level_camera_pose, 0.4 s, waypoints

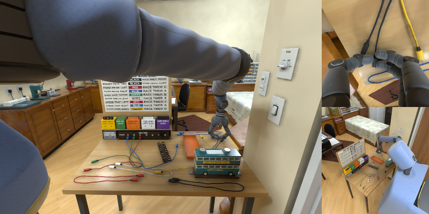R 393 549 936, 3 100 7, -93 0 36, 4, tips 0 -16 159, 15 9 161, -15 13 160. Base. Camera 556, -1 31 95, 100 2 0
R598637484503600507407500536004t500500500i500500500m500500500 B500500500

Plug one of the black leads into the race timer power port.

R598637484503600507407500536000t500504498i500500498m500496499
